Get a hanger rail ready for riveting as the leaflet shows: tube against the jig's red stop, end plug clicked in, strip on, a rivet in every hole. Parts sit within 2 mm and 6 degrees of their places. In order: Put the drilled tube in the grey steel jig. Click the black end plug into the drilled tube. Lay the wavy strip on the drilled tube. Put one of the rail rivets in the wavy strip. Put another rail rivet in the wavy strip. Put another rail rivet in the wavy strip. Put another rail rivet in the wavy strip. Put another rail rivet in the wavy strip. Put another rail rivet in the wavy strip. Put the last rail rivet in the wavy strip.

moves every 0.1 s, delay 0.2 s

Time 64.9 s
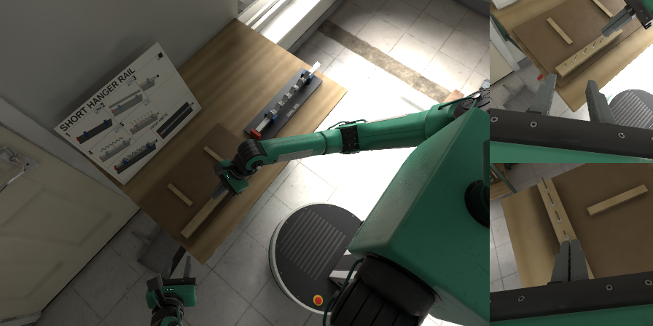C570 R475735307443572460442500581001e593722354 L458704255497568574600500504040e525701158

R527483533500503500500
R533493541500503500500
R534497542500503500500e534504522
R533500542500503500500e536504520
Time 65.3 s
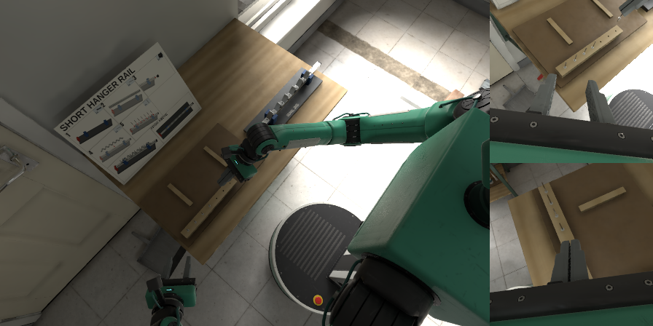C570 R483723317442572461444500583001e595721360 L458704255497568574600500504040e525701158

R533500541499503500500e536502521
R533500542500503500500e537499521
R533500542500503500500
R534500543500504500500
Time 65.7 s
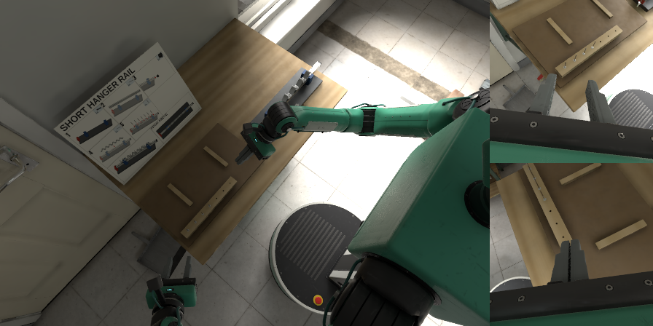C570 R497723335440571464448500586001e611722370 L458704255497568574600500504040e525701158

R534500542500504499500
R533500542500503500500
R533500541500503500500e539491514
R534500542500503500500e539490512
